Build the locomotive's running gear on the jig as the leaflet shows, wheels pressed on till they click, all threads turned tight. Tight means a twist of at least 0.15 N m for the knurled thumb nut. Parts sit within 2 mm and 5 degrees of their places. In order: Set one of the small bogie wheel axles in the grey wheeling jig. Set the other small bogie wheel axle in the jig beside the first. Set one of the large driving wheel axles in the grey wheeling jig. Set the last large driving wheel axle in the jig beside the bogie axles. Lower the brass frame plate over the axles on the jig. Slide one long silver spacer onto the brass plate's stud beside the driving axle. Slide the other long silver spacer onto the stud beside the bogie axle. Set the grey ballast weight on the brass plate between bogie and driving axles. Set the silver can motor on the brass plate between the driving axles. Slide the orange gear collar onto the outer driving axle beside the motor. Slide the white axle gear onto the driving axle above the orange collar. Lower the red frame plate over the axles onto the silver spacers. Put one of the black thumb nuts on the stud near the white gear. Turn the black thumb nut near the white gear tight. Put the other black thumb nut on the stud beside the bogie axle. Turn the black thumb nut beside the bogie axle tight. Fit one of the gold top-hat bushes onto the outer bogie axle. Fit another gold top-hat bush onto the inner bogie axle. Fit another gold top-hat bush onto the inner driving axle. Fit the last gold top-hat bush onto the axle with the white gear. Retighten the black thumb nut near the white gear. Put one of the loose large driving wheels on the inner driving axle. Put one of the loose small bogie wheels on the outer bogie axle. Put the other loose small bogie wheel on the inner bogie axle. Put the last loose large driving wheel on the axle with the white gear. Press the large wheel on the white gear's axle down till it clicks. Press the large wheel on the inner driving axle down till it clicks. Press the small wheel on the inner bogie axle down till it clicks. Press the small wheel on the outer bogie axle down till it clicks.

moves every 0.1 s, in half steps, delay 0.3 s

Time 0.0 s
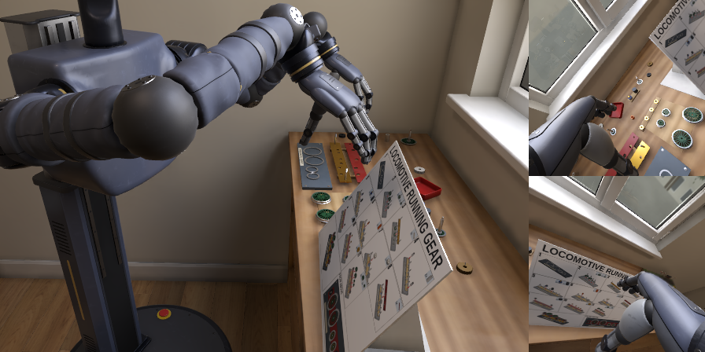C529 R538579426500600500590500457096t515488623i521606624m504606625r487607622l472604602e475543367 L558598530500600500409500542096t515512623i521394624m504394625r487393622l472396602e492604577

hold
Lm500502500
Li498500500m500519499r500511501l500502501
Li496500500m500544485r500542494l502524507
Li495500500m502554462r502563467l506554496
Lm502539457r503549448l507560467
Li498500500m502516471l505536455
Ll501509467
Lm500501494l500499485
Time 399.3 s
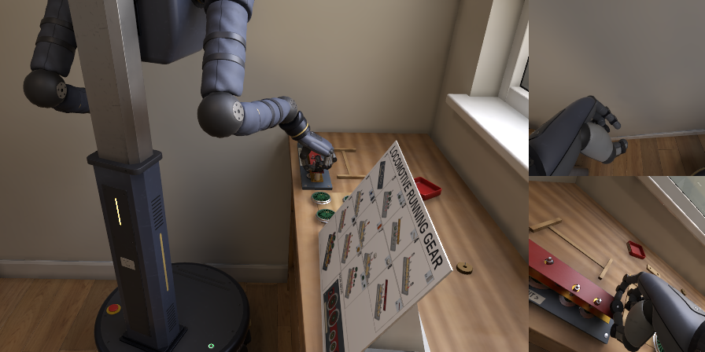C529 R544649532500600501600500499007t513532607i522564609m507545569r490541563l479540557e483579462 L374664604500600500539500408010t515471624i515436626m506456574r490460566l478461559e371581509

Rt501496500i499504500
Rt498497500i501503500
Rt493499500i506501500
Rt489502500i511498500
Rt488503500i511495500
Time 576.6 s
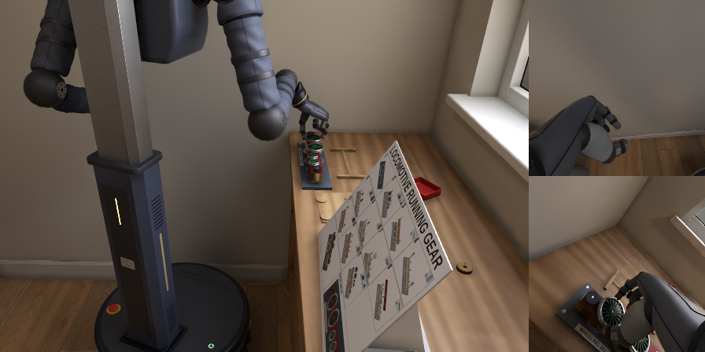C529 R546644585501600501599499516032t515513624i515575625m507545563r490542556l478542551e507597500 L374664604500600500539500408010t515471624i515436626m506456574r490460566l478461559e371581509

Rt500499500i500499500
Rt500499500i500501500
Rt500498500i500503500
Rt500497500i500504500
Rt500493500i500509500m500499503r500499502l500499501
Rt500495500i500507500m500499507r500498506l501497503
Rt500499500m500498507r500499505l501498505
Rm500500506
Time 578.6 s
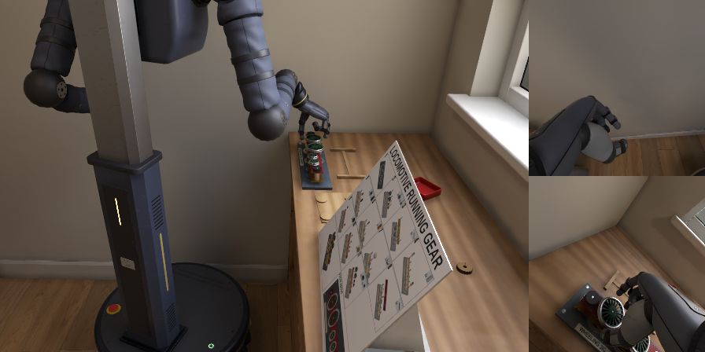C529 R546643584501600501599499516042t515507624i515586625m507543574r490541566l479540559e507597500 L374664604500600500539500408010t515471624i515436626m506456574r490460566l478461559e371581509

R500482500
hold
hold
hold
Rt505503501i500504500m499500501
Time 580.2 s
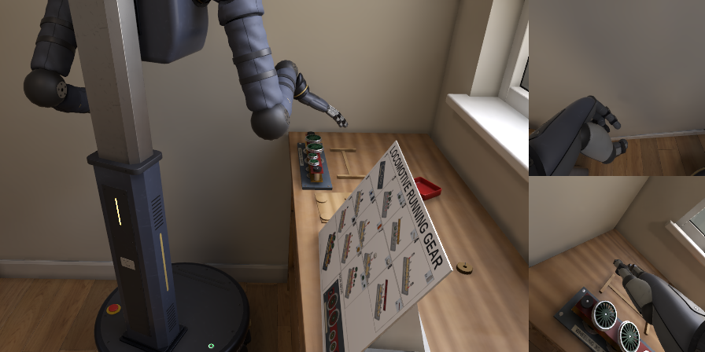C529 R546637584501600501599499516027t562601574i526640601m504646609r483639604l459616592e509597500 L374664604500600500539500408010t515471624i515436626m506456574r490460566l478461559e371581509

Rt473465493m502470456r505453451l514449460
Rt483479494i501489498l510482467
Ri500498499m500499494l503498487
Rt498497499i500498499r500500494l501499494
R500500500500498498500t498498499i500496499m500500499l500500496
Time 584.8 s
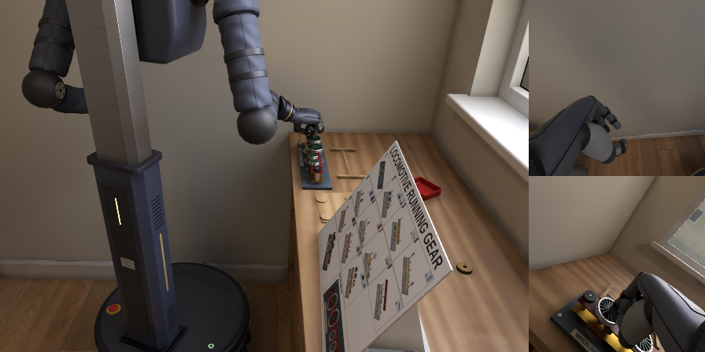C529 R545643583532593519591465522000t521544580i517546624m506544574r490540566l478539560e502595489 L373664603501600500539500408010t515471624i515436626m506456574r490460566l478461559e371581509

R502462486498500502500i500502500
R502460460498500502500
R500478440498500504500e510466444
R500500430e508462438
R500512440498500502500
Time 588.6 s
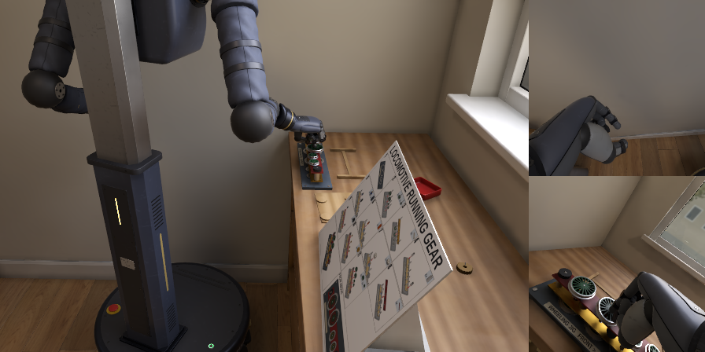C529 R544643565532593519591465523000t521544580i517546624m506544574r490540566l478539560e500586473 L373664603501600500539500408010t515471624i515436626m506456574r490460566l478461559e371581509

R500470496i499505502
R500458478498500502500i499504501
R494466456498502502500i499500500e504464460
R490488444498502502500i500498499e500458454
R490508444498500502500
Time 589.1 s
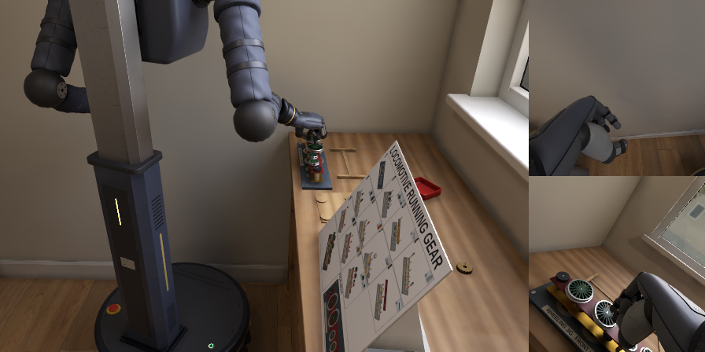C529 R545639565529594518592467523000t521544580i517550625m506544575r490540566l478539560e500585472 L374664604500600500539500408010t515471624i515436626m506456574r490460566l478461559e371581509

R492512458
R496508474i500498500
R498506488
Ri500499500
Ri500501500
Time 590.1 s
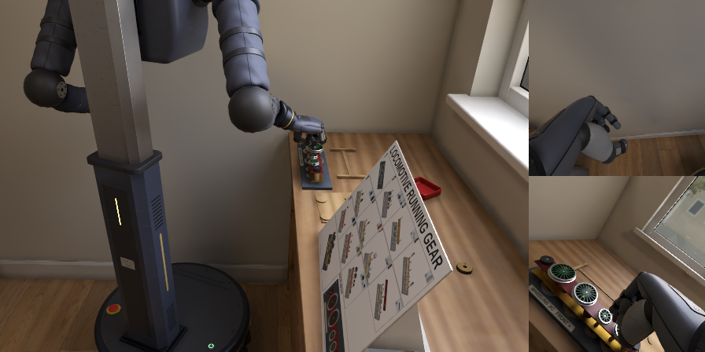C529 R543638551527595516592470523000t521544580i518546624m506544574r490540566l478539560e499575460 L374664604500600500539500408010t515471624i515436626m506456574r490460566l478461559e371581509

R494516500502500496500
R496514498502500496500
R498508498
hold
R500502500
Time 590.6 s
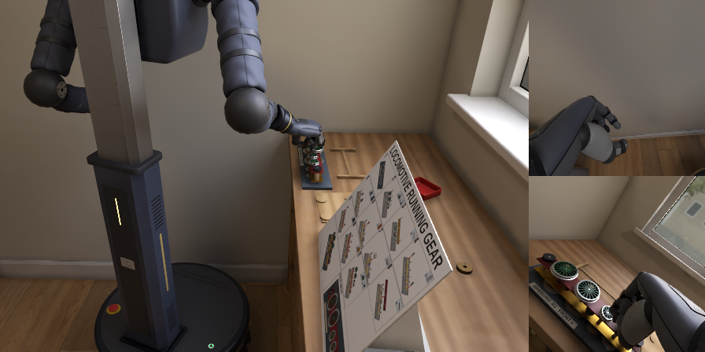C529 R542641551529594517592467523000t521544580i518546624m506544574r490540566l478539560e497576461 L374664604500600500539500408010t515471624i515436626m506456574r490460566l478461559e371581509

hold
hold
R500508500
R500516500
R500520502
R500524500
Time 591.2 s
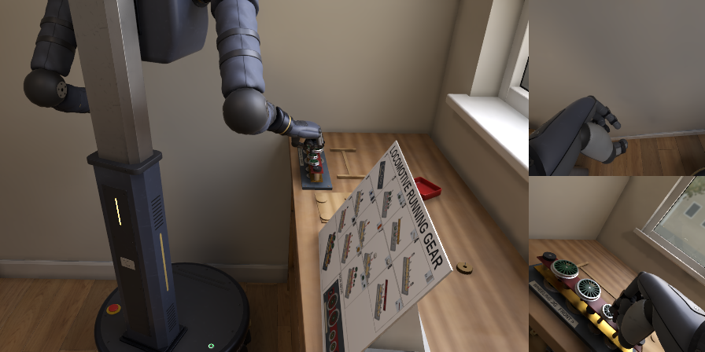C529 R542642550530594517591467523000t521544580i518546624m506544574r490540566l478539560e496576461 L374664604500600500539500408010t515471624i515436626m506456574r490460566l478461559e371581509

R498532500
R500536500
R500540500
R502542500i500503501
hold
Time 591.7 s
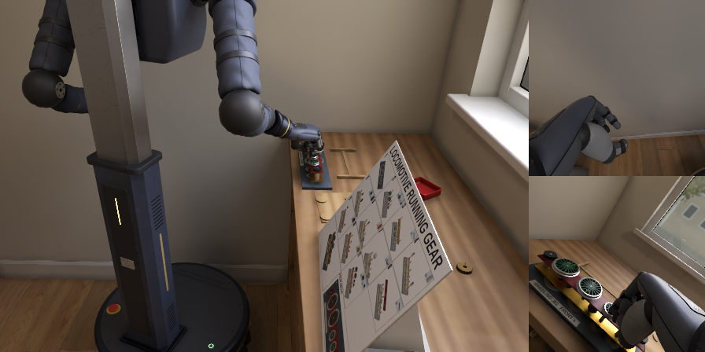C529 R541643551532593518591465522000t521544580i517546624m506544574r490540566l478539560e495577462 L373664603501600500539500408010t515471624i515436626m506456574r490460566l478461559e371581509

hold
R502544500i499503501
hold
Ri499503501
Ri499503501
hold
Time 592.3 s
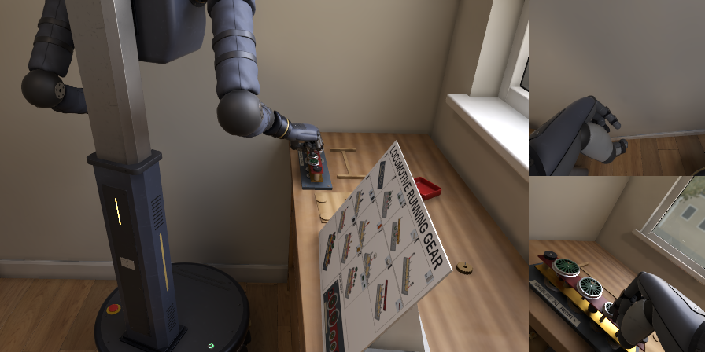C529 R541643551533593519590464522000t521544580i517547624m506544574r490540566l478539560e494578462 L373664603501600500539500408010t515471624i515436626m506456574r490460566l478461559e371581509

hold
R506532500i500501500
R508520500
R510494500
R506468496
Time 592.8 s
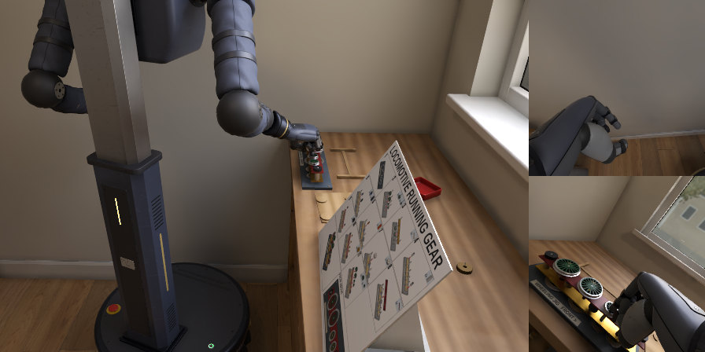C529 R541643551533593519590464522000t521544580i517550625m506544574r490540566l478539560e494578462 L373664603501600500539500408010t515471624i515436626m506456574r490460566l478461559e371581509

R506458474498500504500e518462470
R504470450496498506500i500502501
R504492450
R504508462498500504500i500501500
R502510482
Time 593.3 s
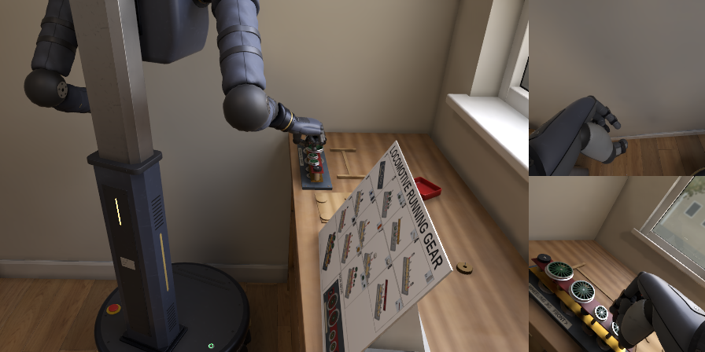C529 R542637547528594516592468523000t521544580i517547624m506544574r490540566l478539560e496573458 L374664604500600500539500408010t515471624i515436626m506456574r490460566l478461559e371581509

R500504496
hold
Ri499502501
hold
R498508498502500498500
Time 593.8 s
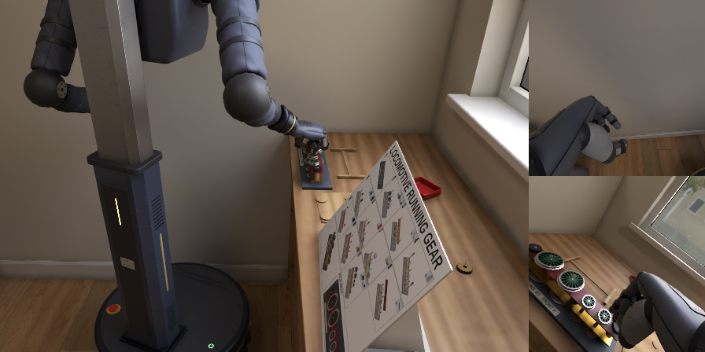C529 R543638540526595515593471524000t521544580i518546624m506544574r490540566l478539560e497566453 L374664604500600500539500408010t515471624i515436626m506456574r490460566l478461559e371581509

R494514498502500496500
R494516500502500494500
R494514500504502496500
R498510500502502498500
hold
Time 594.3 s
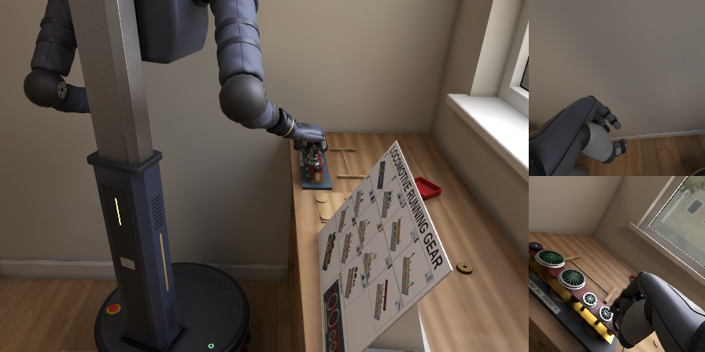C529 R542640540528595516592469524000t521545580i517548625m506544574r490540566l478539560e495567453 L374664604500600500539500408010t515471624i515436626m506456574r490460566l478461559e371581509

hold
hold
R500504500
R500512500
R500520500
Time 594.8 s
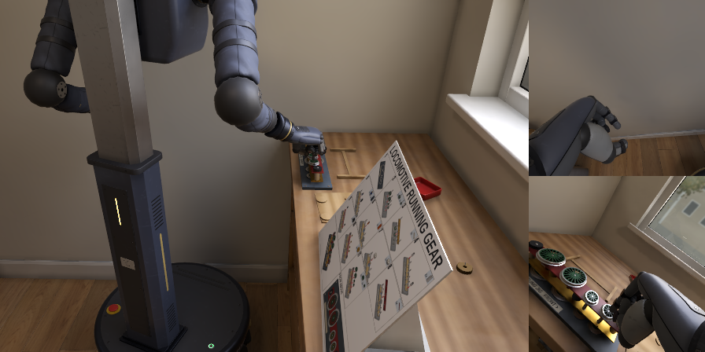C529 R542641540530594517592467523000t521545580i517548625m506544574r490540566l478539560e493569454 L374664604500600500539500408010t515471624i515436626m506456574r490460566l478461559e371581509

R500522500
R498530498
R500536498
R500538498
R502538496
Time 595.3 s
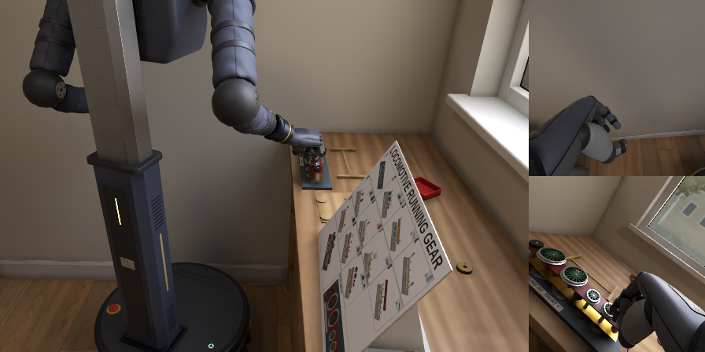C529 R542643540531593518591465522000t521545580i517549625m506544574r490540566l478539560e492570455 L373664604501600500539500408010t515471624i515436626m506456574r490460566l478461559e371581509

R502540496i501496499
R502542496i501495498
Ri501494498
hold
Ri502491497
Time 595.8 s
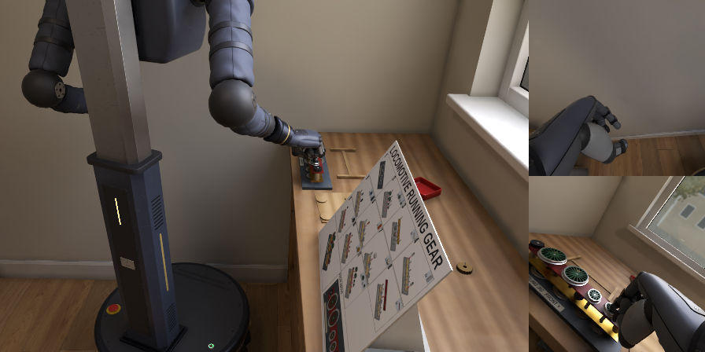C529 R542643540533593519590464522000t521545580i517552626m506544574r490540566l478539560e491571456 L373664604501600500539500408010t515471624i515436626m506456574r490460566l478461559e371581509

R502544496
hold
Ri501493498
Ri501492497
Ri501490497
Ri501492497
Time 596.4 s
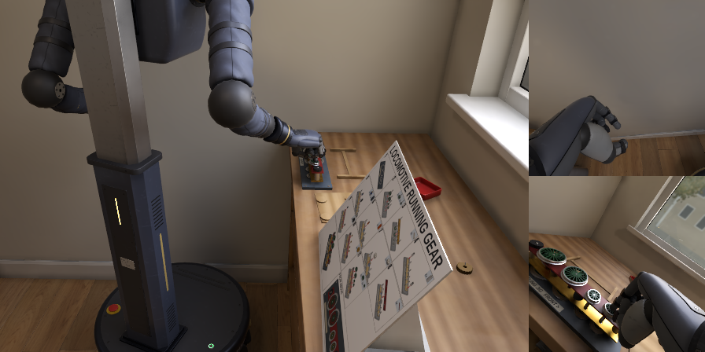C529 R542643540533592519590463522000t521545580i517551626m506544574r490540566l478539560e491571456 L373664603501600500539500408010t515471624i515436626m506456574r490460566l478461559e371581509

hold
R498538496i502490497
R500528496i501491497
R502510496i502489496
R500488494498498506500
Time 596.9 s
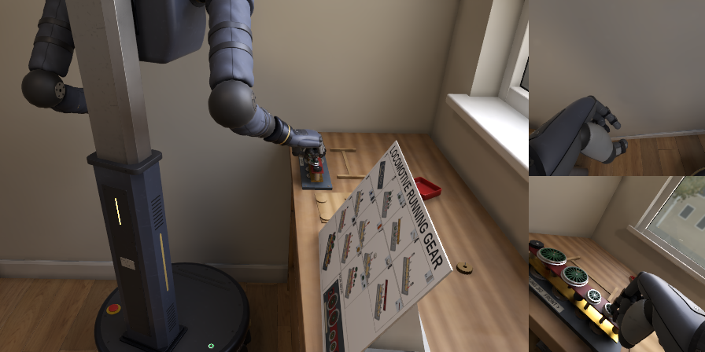C529 R542643540533593519590463522000t521545580i517551625m506544574r490540566l478539560e491571456 L373664603501600500539499408010t515471624i515436626m506456574r490460566l478461559e371581509

R498476496i502490496
R498470498i500497499
R498480500i499505502
Re508496498
hold
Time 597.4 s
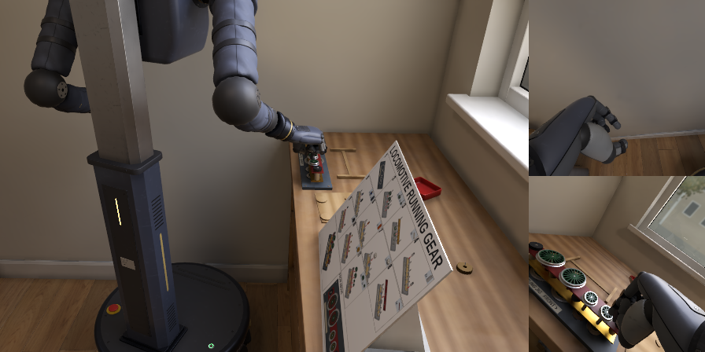C529 R542640540530594518591467523000t521544580i519541622m506544574r490540566l478539560e492568454 L374664604500600500539500408010t515471624i515436626m506456574r490460566l478461559e371581509

Ri500502501
hold
R498492500
R500480500
R500458500
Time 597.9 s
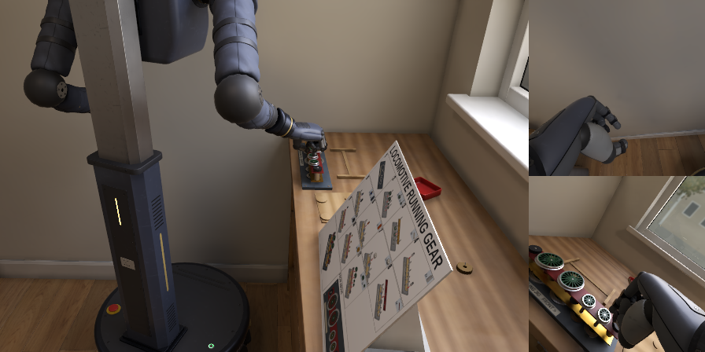C529 R542638540530594518591467523000t521544580i518547624m506544574r490540566l478539560e493567453 L374664604500600500539500408010t515471624i515436626m506456574r490460566l478461559e371581509

R500438500e512472484
R500426498e516466482
R500424500e516466484
R500438500e512472488
R500460500e508482494
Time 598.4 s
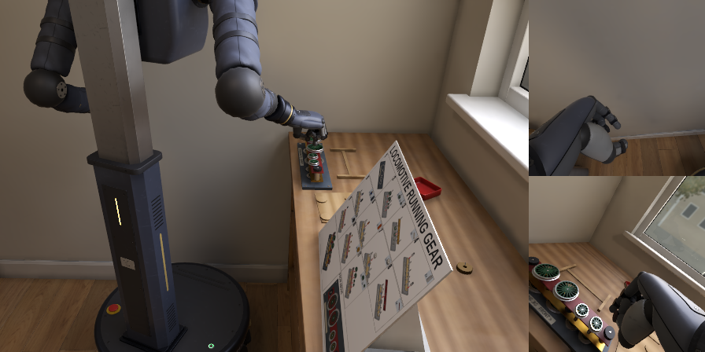C529 R542627539529594518591467523000t521545580i518548624m506544574r490540566l478539560e494563450 L374664604500600500539500408010t515471624i515436626m506456574r490460566l478461559e371581509

R500480500
hold
hold
hold
Rt500500504i499505501m500500501
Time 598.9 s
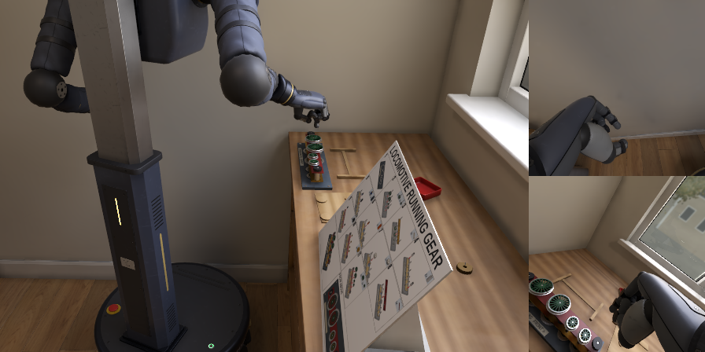C529 R542615539529594518591467523000t521545580i518548624m506544574r490540566l478539560e497556447 L374664604500600500539500408010t515471624i515436626m506456574r490460566l478461559e371581509

Rt499496522i498522504m499502515r500499507l500499502
Rt497476540i500541503m498514536r499505532l500498520
Rt495452537i502543500m498545546r498529551l498516542
Rt496450519i503535496m499558532r496558544l494551542
Ri504519496m500540511r498553521l495561520
Rt499487497m500522500r501532502l498541501
Rr501517498l500519495
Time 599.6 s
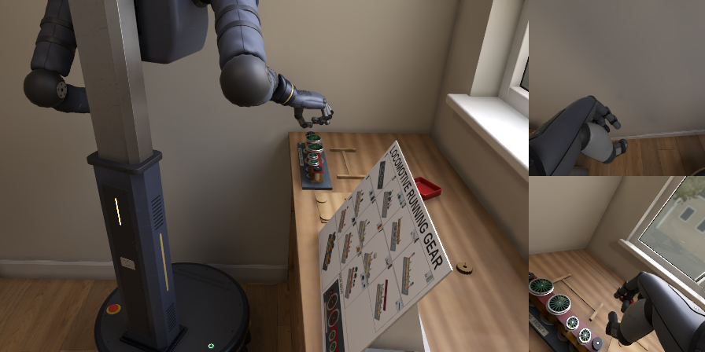C529 R542615539530594518591467523037t517521621i517587628m504560614r489546602l478538585e497556447 L374664604500600500539500408010t515471624i515436626m506456574r490460566l478461559e371581509

Rl500507497
Rt500499500m500501500r500505499l499505497
hold
hold
hold
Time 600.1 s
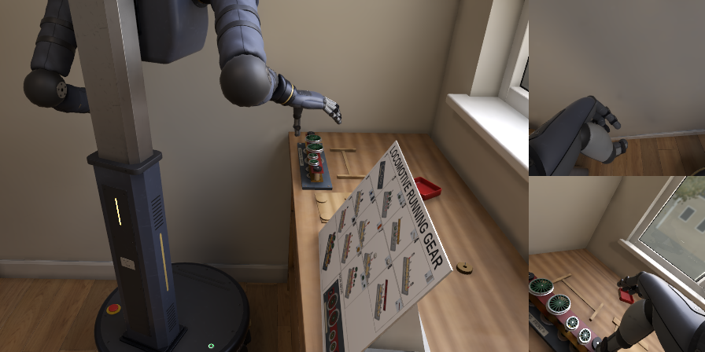C529 R542615539530594518591467523096t515489623i521606624m504606625r487606622l473601604e497556447 L374664604500600500539500408010t515471624i515436626m506456574r490460566l478461559e371581509

hold
hold
hold
hold
hold
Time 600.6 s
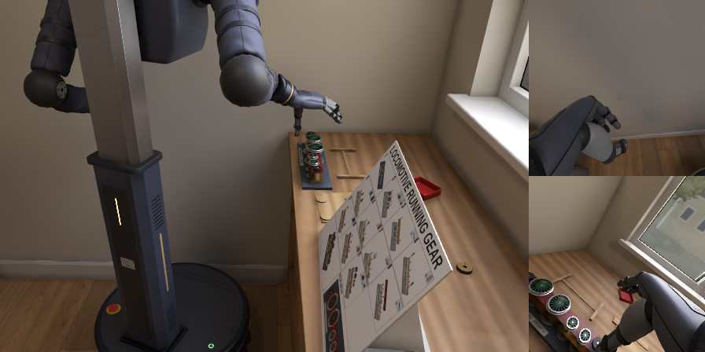C529 R542615539530594518591467523096t515488623i521606624m504606625r487607622l473601604e497556447 L374664604500600500539500408010t515471624i515436626m506456574r490460566l478461559e371581509

hold
hold
hold
hold
hold
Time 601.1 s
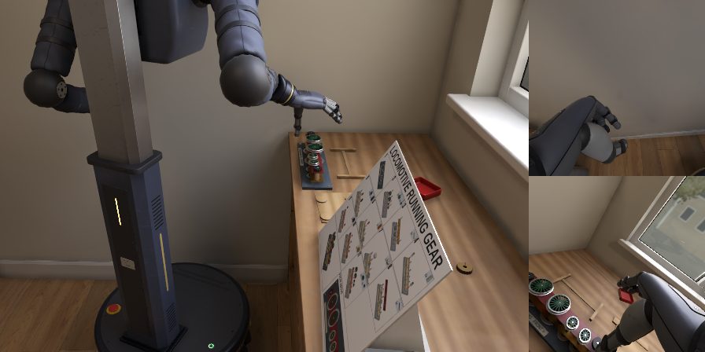C529 R542615539530594518591467523096t515488623i521606624m504606625r487607622l473601604e497556447 L374664604500600500539500408010t515471624i515436626m506456574r490460566l478461559e371581509

done
